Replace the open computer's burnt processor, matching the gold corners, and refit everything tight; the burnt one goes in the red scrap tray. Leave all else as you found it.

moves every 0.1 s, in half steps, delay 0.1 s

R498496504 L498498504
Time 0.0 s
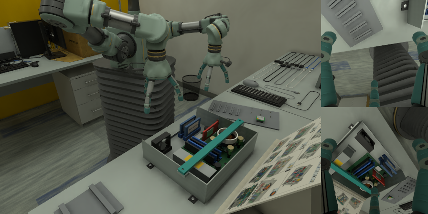C531 R500589416500600500542500591142t500418647i571541647m429541647e431512414 L563604487500600500458500409142t500582647i571459647m429459647e581549555

B501496496
B505487486
B510475473
B514463460
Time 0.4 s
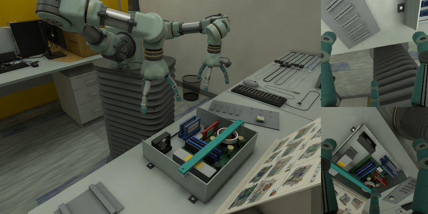C531 R496588413500600500545500589142t500418647i571541647m429541647e429512412 L561604482500600499455499411142t500582647i571459647m429459647e581549551

B517453450
B519446444
B520444441
B519445441
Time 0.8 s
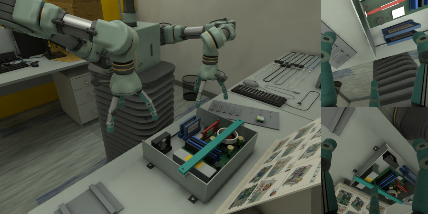C531 R474589386500600501558500581142t500418647i571541647m429541647e409512398 L548605444500600500442500418142t500582647i571459647m429459647e578549514

R498494508 L498494508 B517449445
B515457454
B512467464
B508479477
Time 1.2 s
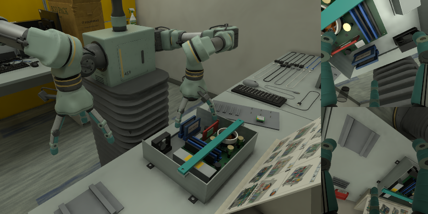C531 R446589364501600501570499572142t500418647i571541647m429541647e383512387 L529604411500600501430501428142t500582647i571459647m429459647e570549473

B504491490
hold
hold
hold
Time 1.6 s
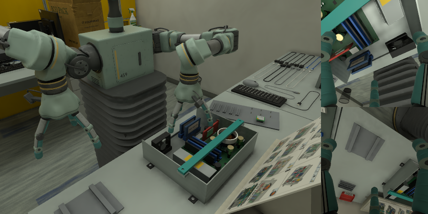C531 R442588362500600500572500570142t500418647i571541647m429541647e377512384 L526604406500600500428500430142t500582647i571459647m429459647e567549463

hold
hold
hold
hold
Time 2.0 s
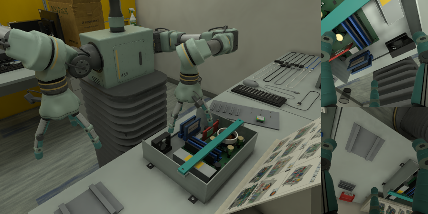C531 R441589361500600501572499570142t500418647i571541647m429541647e377512384 L525604405500600500428500430142t500582647i571459647m429459647e566549463

hold
hold
hold
hold
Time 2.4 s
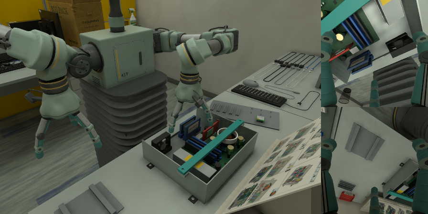C531 R442588362500600500572500570142t500418647i571541647m429541647e377512384 L526604406500600500428500430142t500582647i571459647m429459647e566549463

L513498519t500496500i496502500m504502500
L529498541t500488500i489506500m511506500
L552498569t500488500i490506500m510506500
L566498589t500490500i491506500m509506500
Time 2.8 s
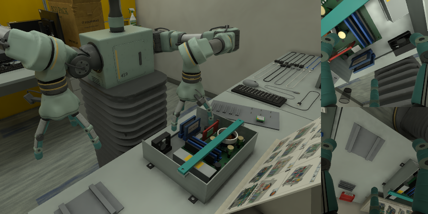C531 R441589361500600500572500570142t500418647i571541647m429541647e377512384 L528604409500600500428500430132t500574647i564463647m436463647e568549465

L576498602t500493500i491506500m509506500
L579496608t500495500i490506500m510506500
L580498611t500495500i490505500m510505500
L580498611t500494500i490505500m510505500
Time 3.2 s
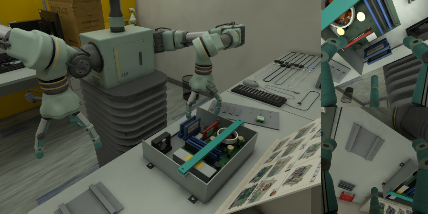C531 R442589361500600500572500570142t500418647i571541647m429541647e377512384 L542604426500600500428500430108t500565647i553470647m447470647e579549482

L582498612t500493500i490505500m510505500e539506627
L583498610t500492500i490506500m510506500e532506633
L583498610t500492500i490506500m510506500e523508633
L582498612t500491500i490506500m510506500
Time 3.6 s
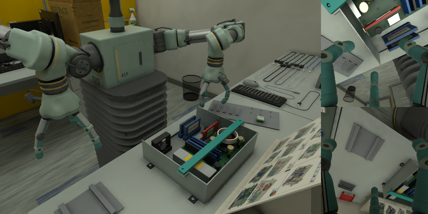C531 R441589361500600500572500570142t500418647i571541647m429541647e376512384 L556604445500600500428500430086t500556647i541476647m459476647e587549505

L580498611t500491500i490506500m510506500
L580498611t500492500i489506500m511506500
L578498606t500489500i489506500m511506500
L574498597t500488500i490506500m510506500
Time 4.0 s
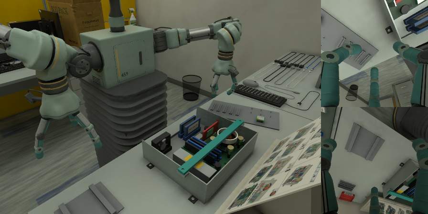C531 R442589361500600500572500570142t500418647i571541647m429541647e377512384 L570604464500600500428500430061t500546647i530483647m470483647e588550529

L558498578t500487500i495503500m505503500
L541498557t500487500i496502500m504502500
L522498533t500496499i494503498m506503498
Lt500486495i481511491m519511491
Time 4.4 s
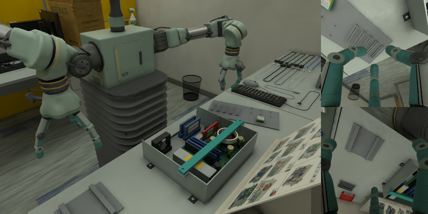C531 R442588362500600500572500570142t500418647i571541647m429541647e377512384 L580604477500600500428500430039t500530647i522487647m478487647e586551546

L502498505t500496499i497502499m503502499
Lt500486496i488508494m512508494
Lt500502502i510494504m490494504
hold
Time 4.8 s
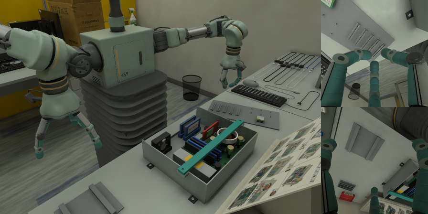C531 R442589361500600500572500570142t500418647i571541647m429541647e377512384 L581604478500600500428500430014t500520644i511494642m489494642e585551548

hold
L497496501
hold
hold
L496496503
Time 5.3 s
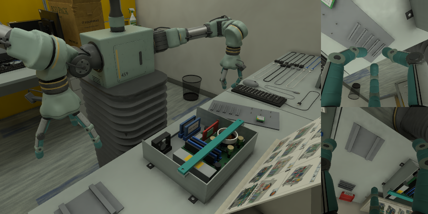C531 R442589361500600500572500570142t500418647i571541647m429541647e377512384 L581604478500600500428500430033t500525646i521488646m479488646e585551548

R496498505503502499500
R491500509505506498500
R485504513511512496500 L499498502
R479506517515516496500
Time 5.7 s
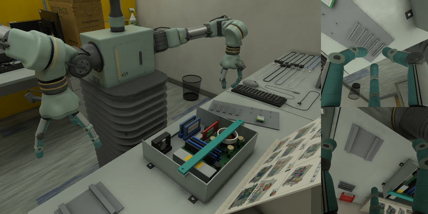C531 R441589362501600502573498568142t500418647i571541647m429541647e376513384 L581604478500600500428500430033t500525646i521487646m479487646e585551548

R476508522520520494500e472524502
R475510530526524492500e467530504
R473512538533528491500e461540504
R474514545539530488500e457550502
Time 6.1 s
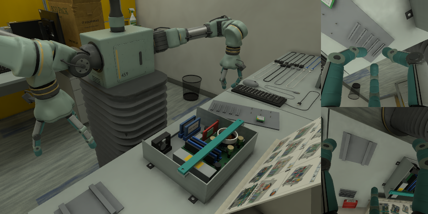C531 R437591366506599515581487558142t500418647i571541647m429541647e371517384 L581604478500600500428500430033t500525646i521487646m479487646e585551548

R480514552546532487500
R486512558552532485500
R494508564558530485500
R503504568565526484500e465590490
